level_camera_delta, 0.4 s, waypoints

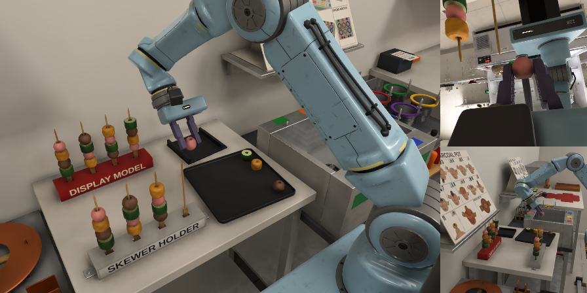R -75 437 641, 37 76 -53, 82 0 57, 24. Base. Camera 669, 0 57 82, 100 0 0

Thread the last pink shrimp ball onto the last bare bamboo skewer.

R481518473500500500497 B500500500
